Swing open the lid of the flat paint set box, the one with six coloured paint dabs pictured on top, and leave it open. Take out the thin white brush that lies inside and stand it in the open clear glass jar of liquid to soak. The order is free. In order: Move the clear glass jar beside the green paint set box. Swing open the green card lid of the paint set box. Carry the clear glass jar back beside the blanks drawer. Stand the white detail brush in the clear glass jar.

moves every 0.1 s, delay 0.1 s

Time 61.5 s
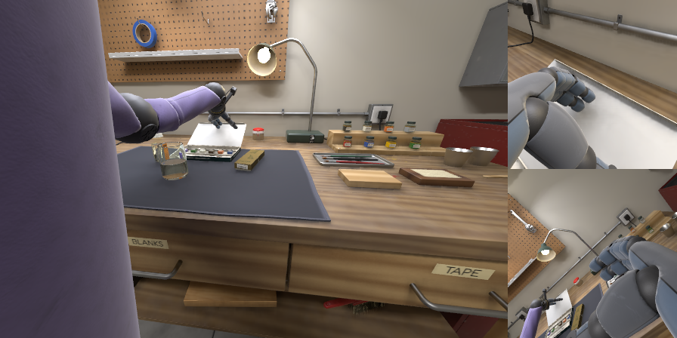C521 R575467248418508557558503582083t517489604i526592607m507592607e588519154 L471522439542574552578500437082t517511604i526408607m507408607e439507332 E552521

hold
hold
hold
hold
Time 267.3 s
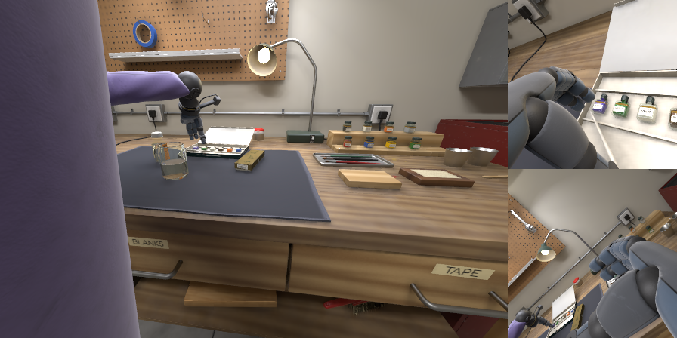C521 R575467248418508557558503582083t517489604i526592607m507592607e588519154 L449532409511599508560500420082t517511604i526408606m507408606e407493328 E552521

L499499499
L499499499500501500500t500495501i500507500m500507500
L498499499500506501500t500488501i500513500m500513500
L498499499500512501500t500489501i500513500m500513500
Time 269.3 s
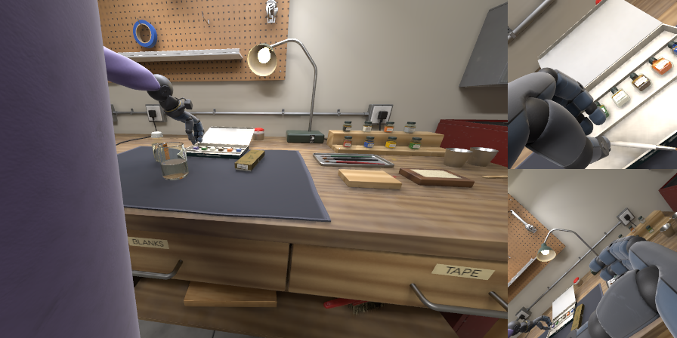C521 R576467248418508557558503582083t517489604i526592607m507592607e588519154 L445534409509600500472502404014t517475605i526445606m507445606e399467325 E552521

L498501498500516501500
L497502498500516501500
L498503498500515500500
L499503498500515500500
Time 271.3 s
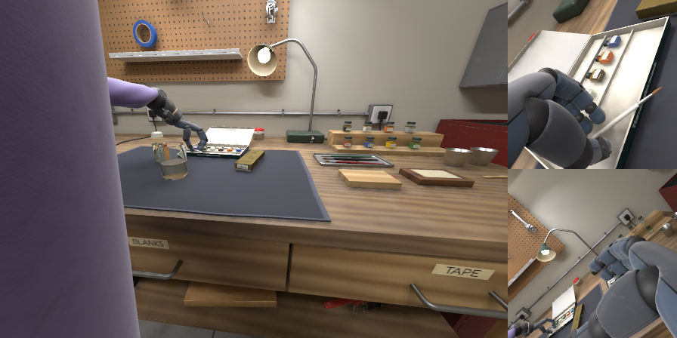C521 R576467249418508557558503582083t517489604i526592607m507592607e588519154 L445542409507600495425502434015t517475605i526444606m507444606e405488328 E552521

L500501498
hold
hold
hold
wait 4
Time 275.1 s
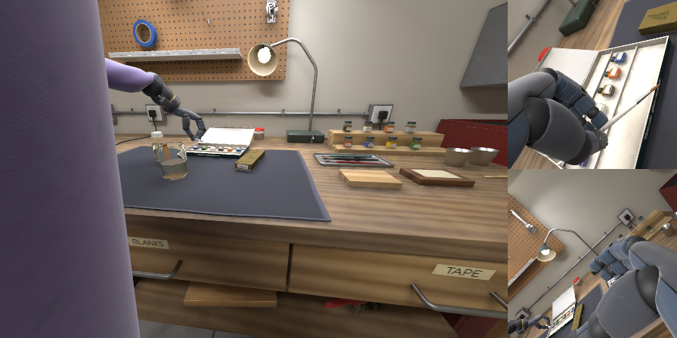C521 R575467248418508557558503582083t517489604i526592607m507592607e588519154 L445528406503600506421506439000t517467605i526452606m507452606e398467324 E552521

L500479483512507504500
L500483484512507503500
L500485484512507503500
L500486484513507504500
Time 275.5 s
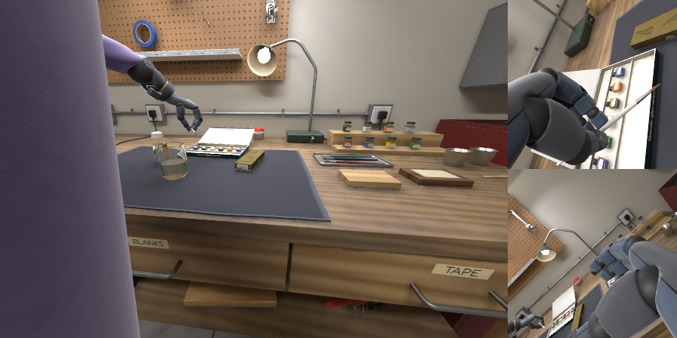C521 R575467249418508557557503582083t517489604i526592607m507592607e588519154 L445519400499596526414512450000t517467605i526452606m507452606e393454317 E552521

L500487484512507504500
L501487483512506504500
L501487484513506504500
L500487484513507504500
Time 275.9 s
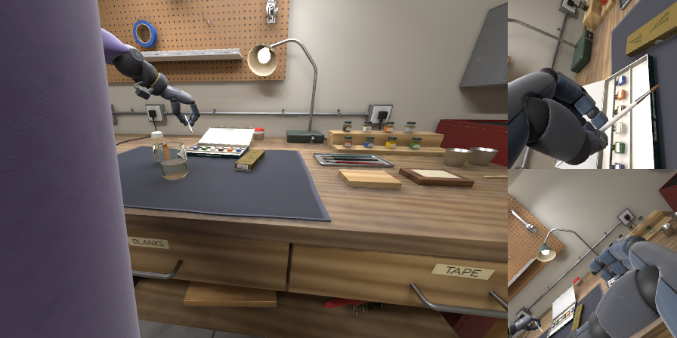C521 R576467249418508557558503582083t517489604i526592607m507592607e588519154 L446514394496589545409515461000t517467605i526452606m507452606e390446310 E552521

L500487484512507504500
L501487484512507503500
L501487484512507504500
L500487485512507504500
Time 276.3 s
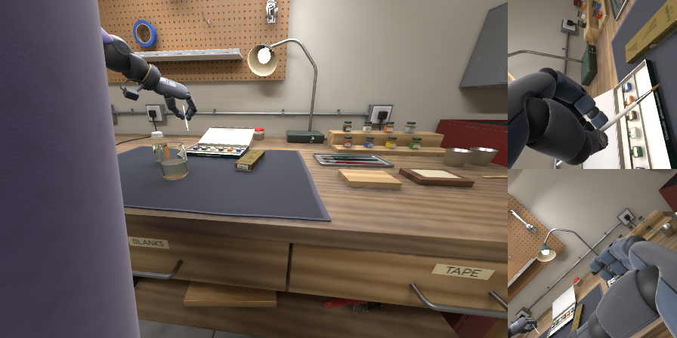C521 R576467248418508557558503582083t517489604i526592607m507592607e588519154 L446509388497581559405517473000t517467605i526452606m507452606e387442303 E552521

L500488485513507504500
L500488485513507504500
L500488484512506504500
L500488484512506503500e495494487
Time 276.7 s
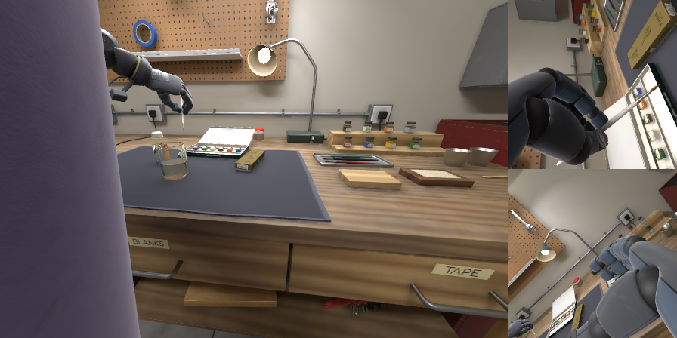C521 R576467249418508557558503582083t517489604i526592607m507592607e588519154 L447504383499568574402514485000t517467605i526452606m507452606e385437297 E552521

L499491483513507504500e493499487
L499494483513507504500e492502488
L500499483512507504500e494502490
L499501483512507504500e495502492
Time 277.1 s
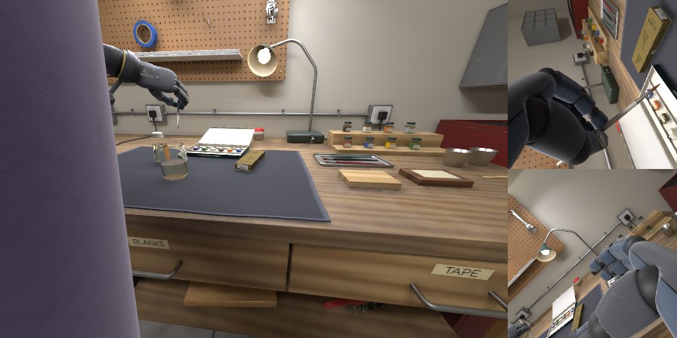C521 R576467249418508557558503582083t517489604i526592607m507592607e588520154 L447501376504552585401510498000t517467605i526452606m507452606e382438291 E552521

L499503482513507504500e496501493
L499503481513506504500e496501494
L499503481512506504500e496502495
L499502483511506503500e496503495
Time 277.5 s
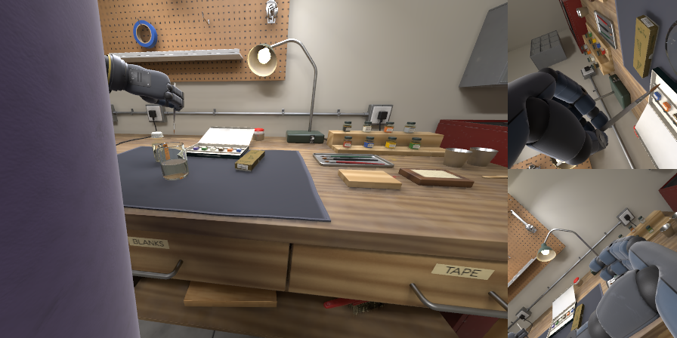C521 R576467249418508557558503582083t517489604i526592607m507592607e588519154 L447502369510536593400504509000t517467605i526452606m507452606e380438287 E552521

L499501489507504502500
hold
hold
L500499499
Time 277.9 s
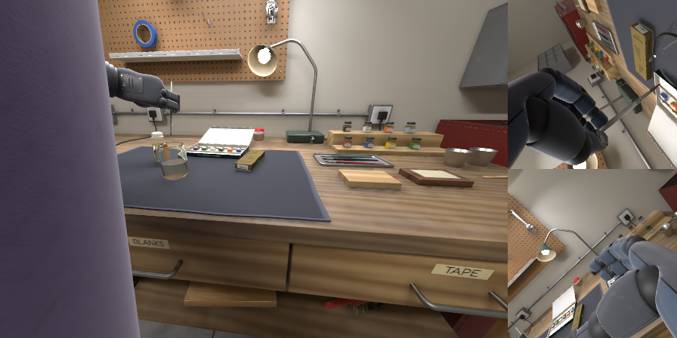C521 R576467249418508557558503582083t517489604i526592607m507592607e588519154 L447502365513528595401500514000t517467605i526452606m507452606e379439286 E552521

hold
L499504497
L498514495t501489496i500510495m500506497
L498522493
L498524493
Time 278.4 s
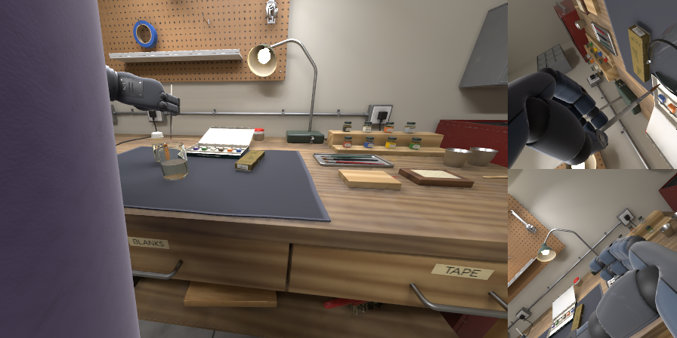C521 R576467249418508557558503582083t517489604i526592607m507592607e588519154 L447507364513528595401500514000t517467605i526452606m507452606e380441289 E552521

L498523493
L497520493
L497517494
L498513495
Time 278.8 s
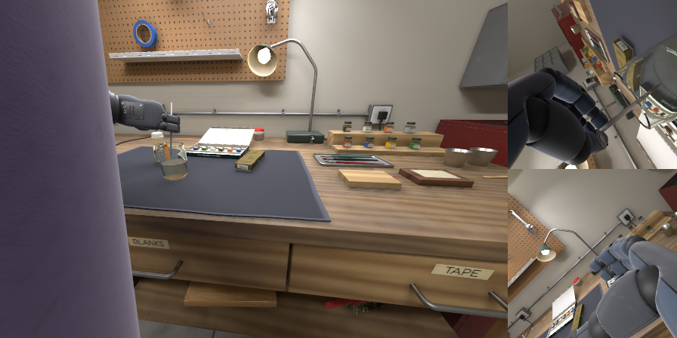C521 R576467249418508557558503582083t517489604i526592607m507592607e588519154 L446517361513528595401500514000t517467605i526452606m507452606e380445294 E552521

L499510496
L499507497
L499504498
L499501498
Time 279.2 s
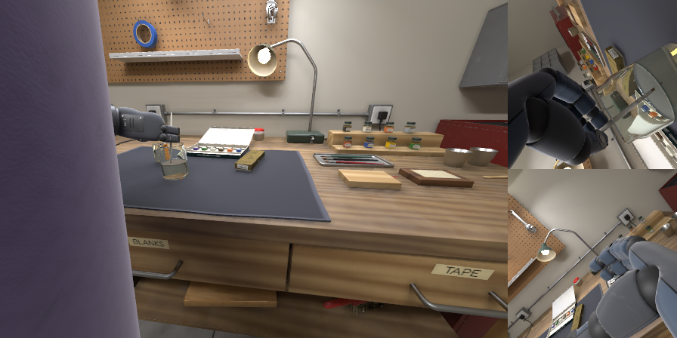C521 R576467249418508557558503582083t517489604i526592607m507592607e588519154 L446521360513528595401500514000t517467605i526452606m507452606e380447296 E552521

hold
hold
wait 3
L500499500
hold
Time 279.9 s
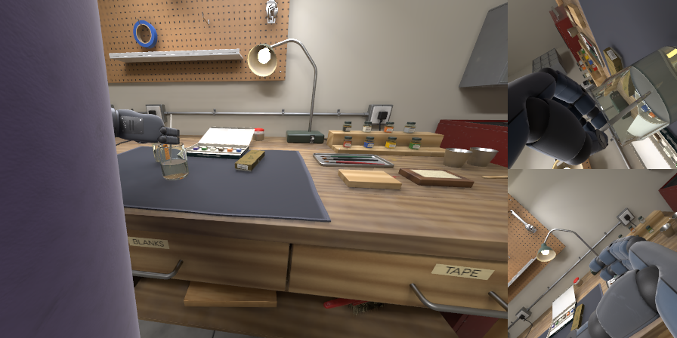C521 R576467249418508557558503582083t517489604i526592607m507592607e588519154 L446522360513528595401500514000t517467605i526452606m507452606e380447297 E552521

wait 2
L499499499t500494498i500505498m500503499
L499500499t501500500i500499500m500499500
Lt500502500i500498500m500498500
Lt500504500i500496500m500496500
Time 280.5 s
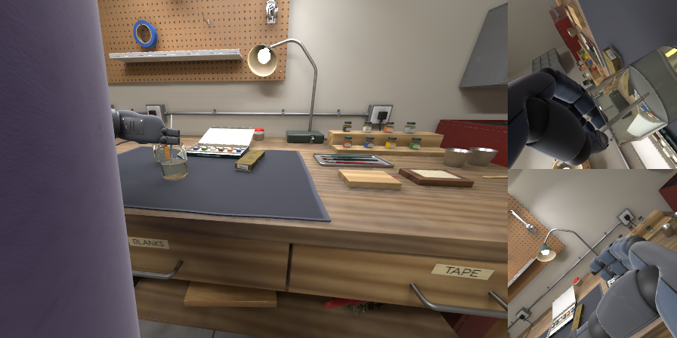C521 R576467249418508557558503582083t517489604i526592607m507592607e588519154 L446522361513528595401500514003t517469605i526450606m507450606e380447297 E552521

Lt500507500i500493500m500493500
hold
L499496496
L499494493
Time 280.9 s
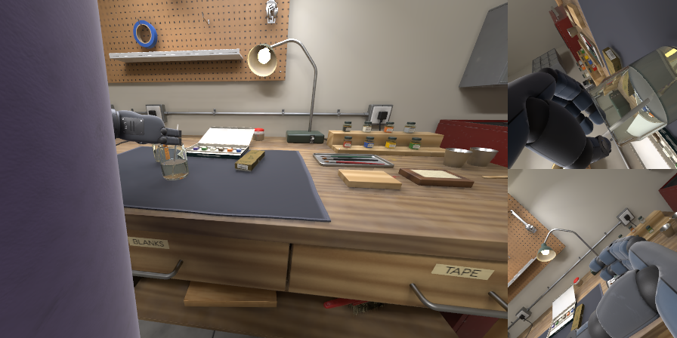C521 R576467249418508557558503582083t517489604i526592607m507592607e588519154 L445521360513528595401500514016t517475605i526444606m507444606e380447296 E552521

L498491489
L498488487
L497484485e497489483
L498482486
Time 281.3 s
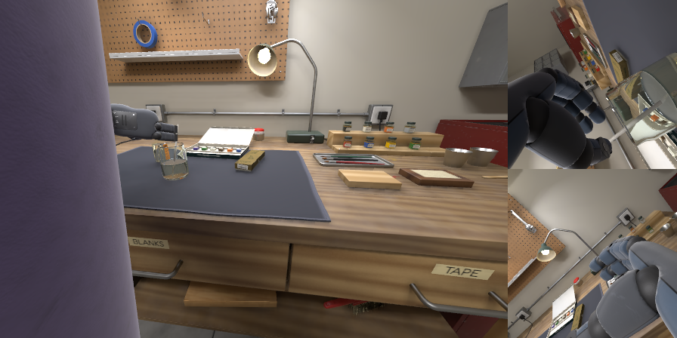C521 R576467249418508557558503582083t517489604i526592607m507592607e588519154 L445517355513528595401500514016t517476605i526444607m507444607e379442291 E552521

L498487491
hold
hold
hold
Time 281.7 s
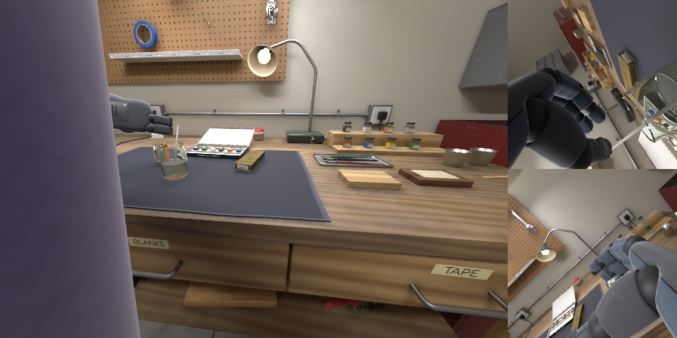C521 R576468249418508557558503582083t517489604i526592607m507592607e588520154 L445514353513528595401500514016t517476605i526444607m507444607e379440288 E552521

hold
hold
L498481510498498498500t500513500i500488500m500488500
L497465521495496496500t500525501i500476500m500480501
L498466525492493495500t500531500i500467500m500469501
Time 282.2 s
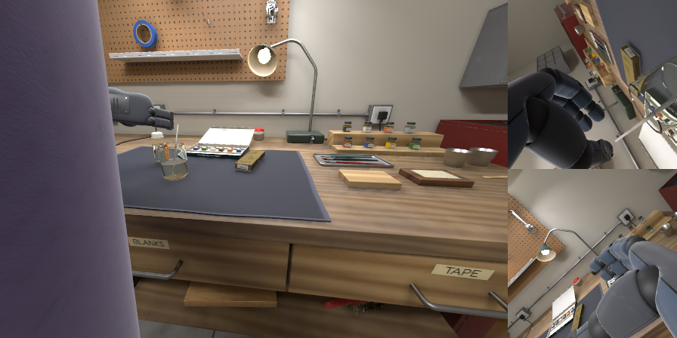C521 R576467248418508557558503582083t517489604i526592607m507592607e588520154 L444506359510533594401504509049t517492606i526428607m507428607e380437284 E552521

L499476525490491494500t500523499m500475500
L500485526489491493500t500514498m500486499
L500491526489491492500m500495499
L500493526489490492500
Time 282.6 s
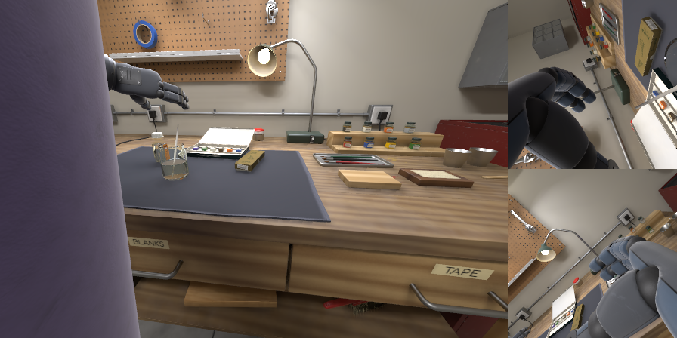C521 R576468249418508557558503582083t517489604i526592607m507592607e588520154 L444501370503546589401514496082t517510604i526409607m507409607e382434287 E552521

L500494525489490492500
L502496524489490492500
L502498523489490492500
L503503521489490492500
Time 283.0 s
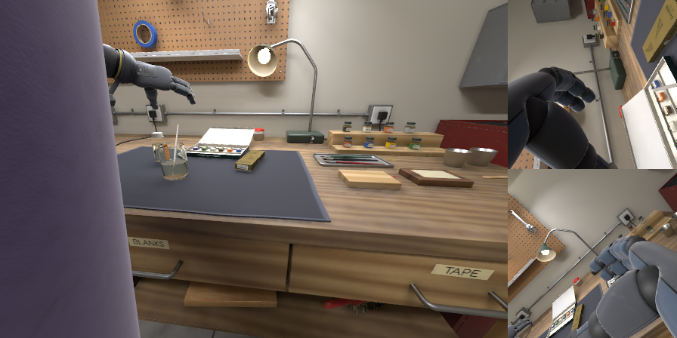C521 R576468249418508557558503582083t517489604i526592607m507592607e588520154 L444501382495562578406524475082t517511604i526408607m507408607e387433294 E552521

L503506520489490492500
L504508519488490492500
L505509519488490492500
L505509518489491492500
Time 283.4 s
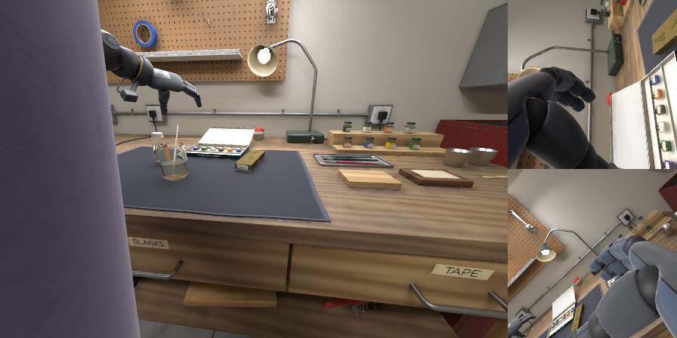C521 R576468249418508557558503582083t517489604i526592607m507592607e588520154 L446505389493575566413528459082t517511604i526408607m507408607e394432303 E552521

L504509518489491492500e520501521
L504509518488490492500
L505509519488490492500
L505509519489490492500
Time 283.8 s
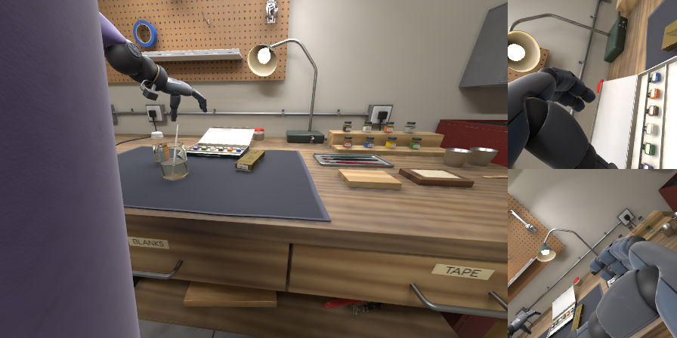C521 R576467249418508557558503582083t517489604i526592607m507592607e588519154 L448510397494586550424529441082t517511604i526408607m507408607e402433312 E552521

L504510519489490493500
L505514519489491493500
L508518519489491492500
L511524519489490492500
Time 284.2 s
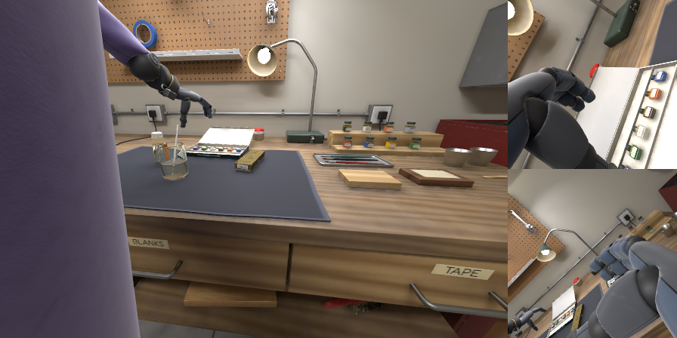C521 R576467249418508557558503582083t517489604i526592607m507592607e588519154 L451517406498594534437525427082t517511604i526408607m507408607e409438320 E552521

L514529519488490492500
L515533518488490492500e521532525
L513534516489491493500e515537521
L509534512492492494500e512537518
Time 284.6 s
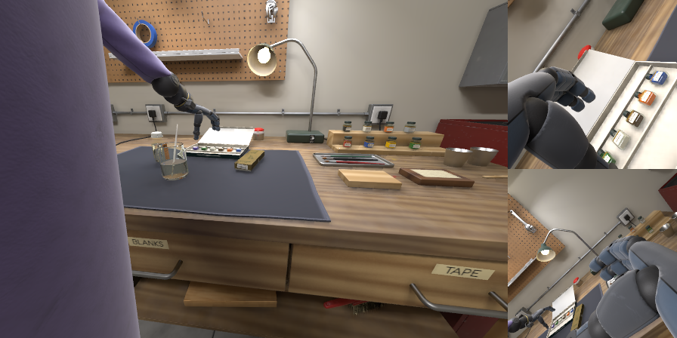C521 R575467248418508557558503582083t517489604i526592607m507592607e588519154 L457531413505598517450517415082t517511604i526408607m507408607e417450330 E552521

L504529506496495497500e506529511
L503517501e503518506
L500511499500500499500e503512504
L500505498e501507502
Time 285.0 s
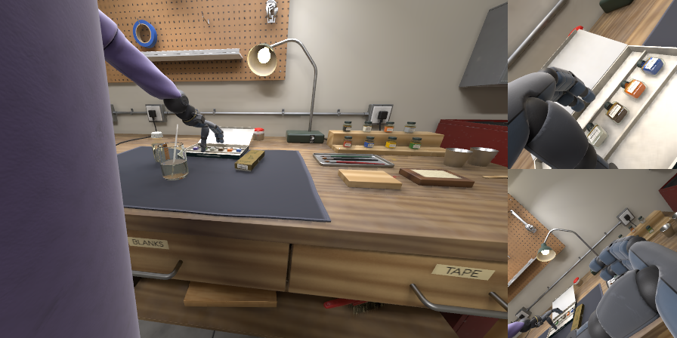C521 R575467248418508557558503582083t517489604i526592607m507592607e588519154 L458541415507599513455515412082t517511604i526408607m507408607e419460333 E552521

Le502503502
hold
hold
L498498495
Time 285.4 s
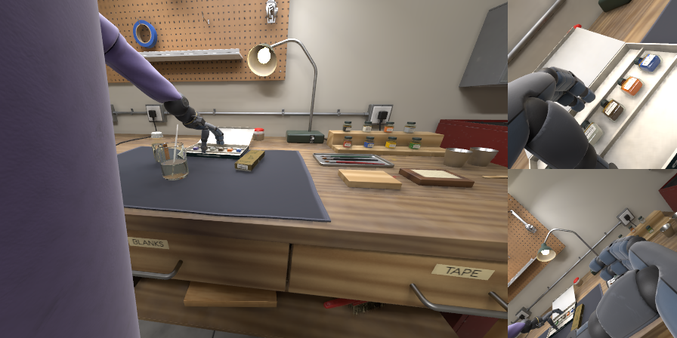C521 R576467248418508557558503582083t517489604i526592607m507592607e588519154 L458542415507599514455515412082t517511604i526408607m507408607e419460333 E552521

L497498492
L496497491
L496497491
L496498491
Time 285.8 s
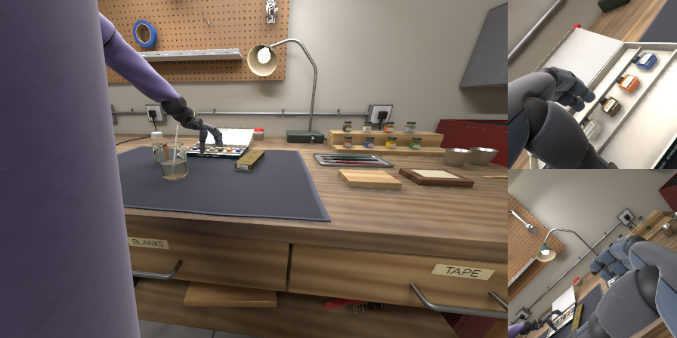C521 R575467248418508557558503582083t517489604i526592607m507592607e588519154 L457542413507599514455516412082t517510604i526408607m507408607e417457332 E552521

L496498490
L495498490
L495498491
L495498491
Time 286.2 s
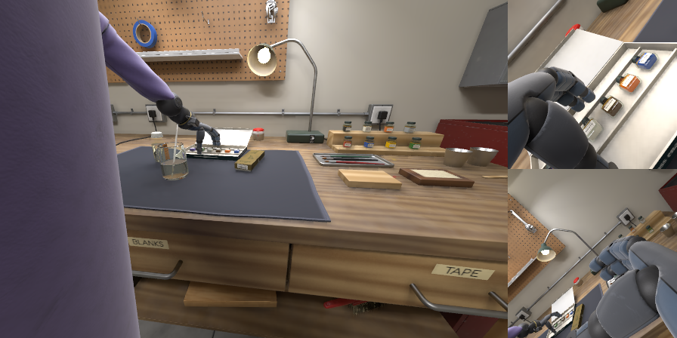C521 R575467248418508557558503582083t517489604i526592607m507592607e588519154 L455542409507599514455516412082t517510604i526408607m507408607e416455331 E552521

L496498491t499502499
L496498490
L496498491
L497498494
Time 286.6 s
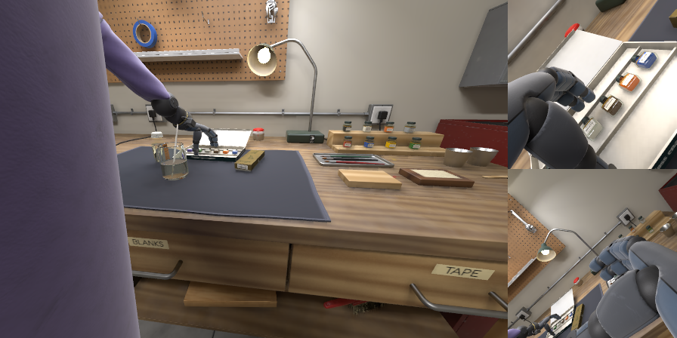C521 R575467248418508557558503582083t517489604i526592607m507592607e588519154 L453542406507599514455516412082t516510604i526408607m507408607e415452330 E552521

Lt500502499
L499498498t500502499
hold
Lt501501500
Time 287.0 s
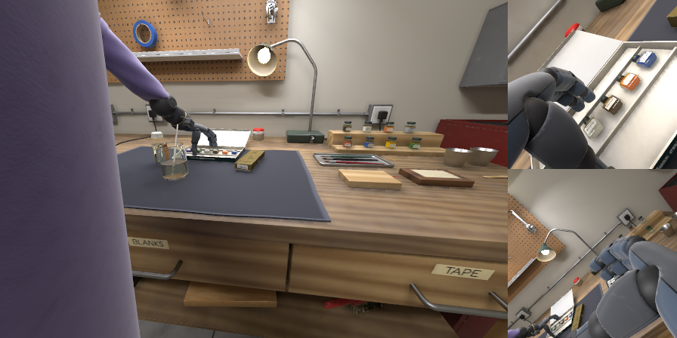C521 R575467248418508557558503582083t517489604i526592607m507592607e588519154 L453541405507599514455515412082t516511604i526408607m507408607e415452330 E552521

Lt501500500
Lt501499501
Lt501498501
Lt501499500
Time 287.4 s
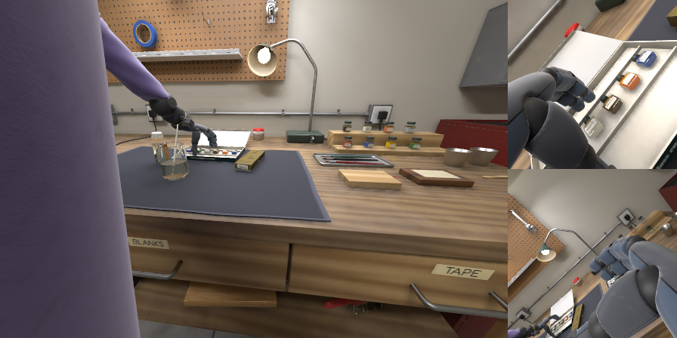C521 R575467248418508557558503582083t517489604i526592607m507592607e588519154 L453542405507599513455515412082t517510604i526408607m507408607e415452330 E552521

L500497499t500501500
L500487502502499499500
L499473505503499499500
L498465505505500498500
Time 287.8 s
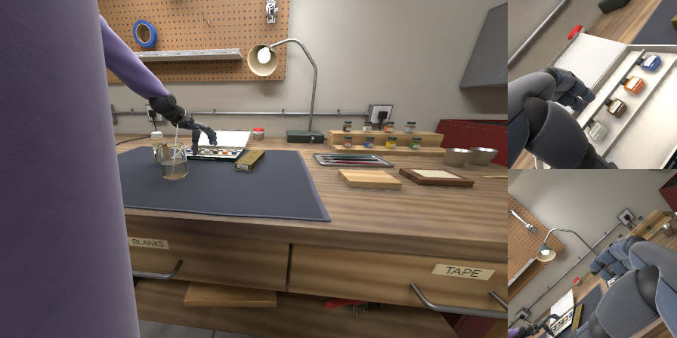C521 R576467248418508557558503582083t517489604i526592607m507592607e588519154 L453537407508598516456518412082t517511604i526408607m507408607e414449328 E552521

L497464504506500497500
L496465503506500497500
L495465503506500497500
L495465503506500497500
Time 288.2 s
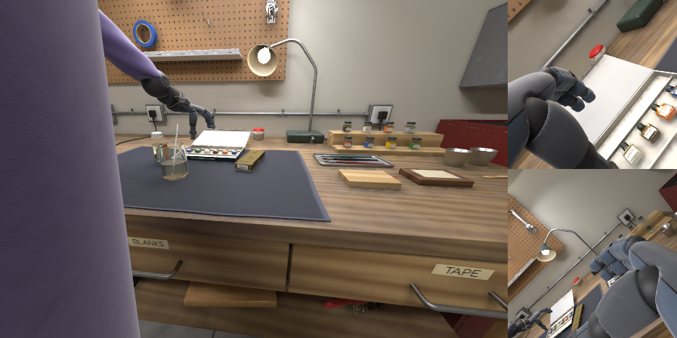C521 R576467248418508557558503582083t517489604i526592607m507592607e588519154 L452522409513596524456527414082t517511604i526408607m507408607e409444324 E552521

L496466503506500497500
L497476501504500498500
L498490499502500499500
hold
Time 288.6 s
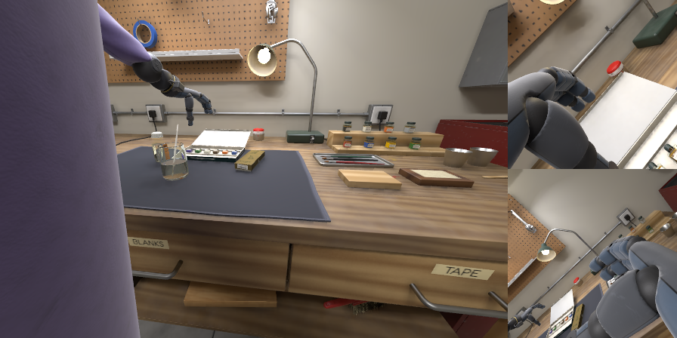C521 R576467248418508557558503582083t517489604i526592607m507592607e588519154 L451512411516594530457534416082t517511604i526408607m507408607e406441320 E552521

hold
L500498499
hold
hold
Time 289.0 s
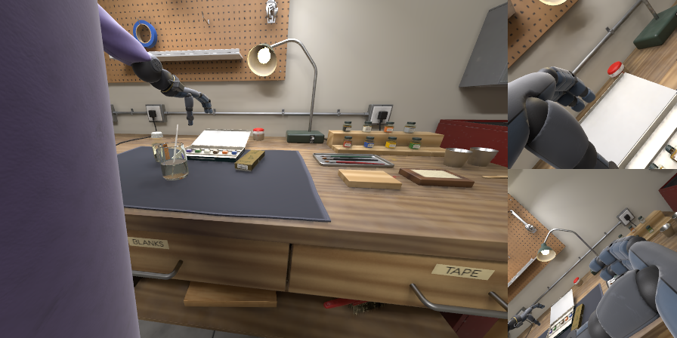C521 R576467249418508557558503582083t517489604i526592607m507592607e588519154 L451512411516594530457534416082t517511604i526408607m507408607e406441320 E552521

hold
hold
hold
hold
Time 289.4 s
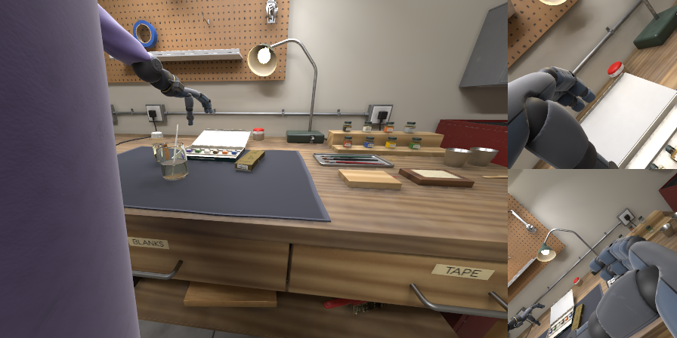C521 R576467248418508557558503582083t517489604i526592607m507592607e588519154 L451512411516594530457534416082t517511604i526408607m507408607e406441320 E552521

done
